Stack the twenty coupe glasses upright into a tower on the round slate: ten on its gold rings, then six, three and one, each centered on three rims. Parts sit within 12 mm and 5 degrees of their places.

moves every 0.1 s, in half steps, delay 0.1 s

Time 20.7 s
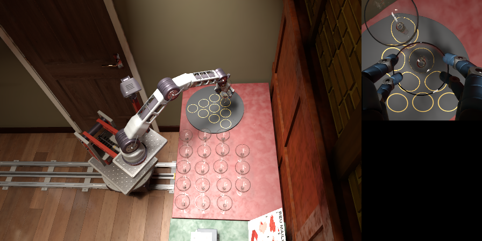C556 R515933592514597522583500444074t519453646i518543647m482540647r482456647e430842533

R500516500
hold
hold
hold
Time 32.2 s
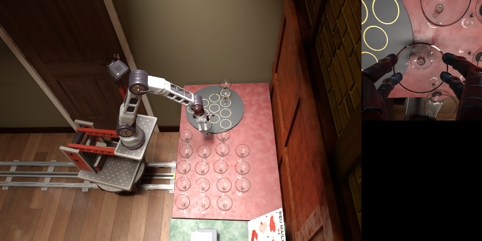C556 R477929525514599499493499400074t519452647i518542647m482542647r482456646e396807521

R525494608
R523496609
R523496609
R523496609
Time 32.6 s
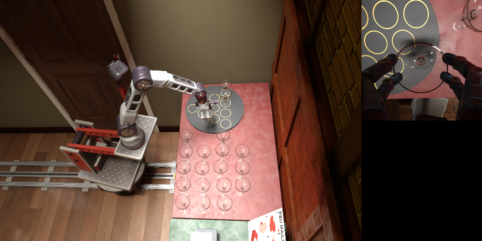C556 R482927547514599498493499400074t519452647i518542647m482542647r482456646e400810530

R522496608
R523496609
R523496609
R523496609
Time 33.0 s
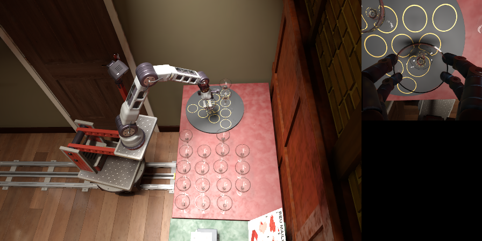C556 R487926569514599498493499400074t519452647i518542647m482542647r482456646e404815540

R523498609
R525500608
R523500607
R518508590
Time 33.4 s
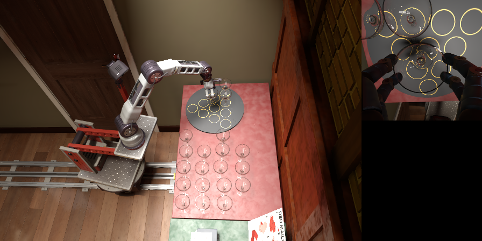C556 R491926589514599498493499400074t519452647i518542647m482542647r482456646e410822551

R513524564
R508534532
R503532513
R500518503
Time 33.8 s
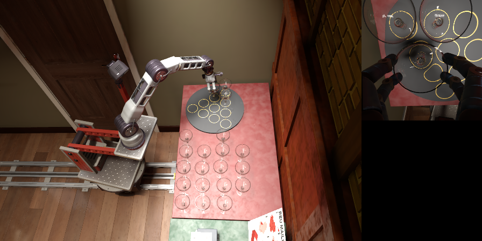C556 R495930605514599499493499400074t519452647i518542647m482542647r482456646e414829559

R500508500
hold
hold
R499512498
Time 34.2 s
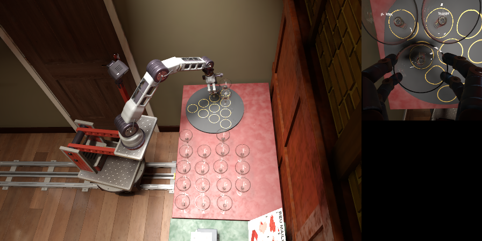C556 R495932606514599499493500400074t519452647i518542647m482542647r482456646e415830560

R502524499
R502526499
R502516499
hold
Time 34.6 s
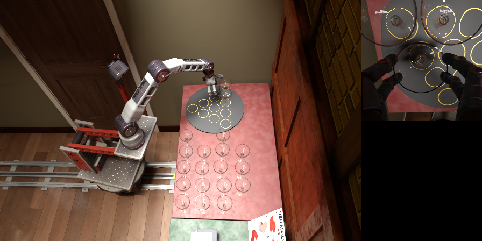C556 R495936606514599499493500400074t519452647i518542647m482542647r482456646e416831560

R500504500
R500504500
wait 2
Rt500505500i500492500m500492500r500510500
Rt500501500i500500501m500500501r500501500
Rt500499500i500501500m500501500r500499500
Rt500499500
Rt500499500i500500499m500500499r500499500
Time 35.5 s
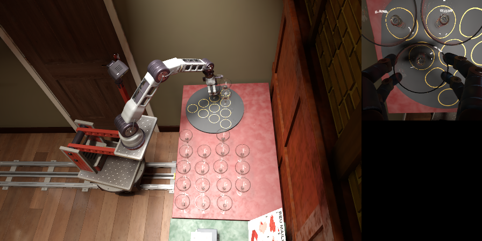C556 R495937606514599499493500400077t519451647i518544647m482544647r482454646e416832560

Rt500499500i500501500m500501500r500499500
R500500500t500495500i500505500m500505500r500495500
Rt500491500i500511500m500511500r500491500
Rt500490500i500513500m500513500r500489500
R500498500t499490500i500513500m500513500r500488500
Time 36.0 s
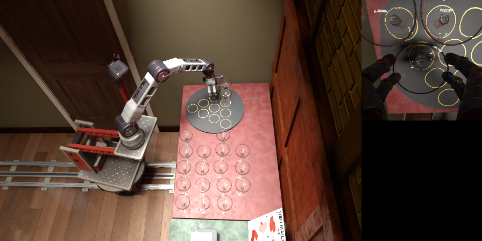C556 R495937606514599499493500400086t519446647i518548647m482548647r482450647e416832560

R500488500500498500500t499492500i500510500m500511500r500490500
R500474500500496500500t500496500
R501454494500492500500t500499500
R502442480500488500500
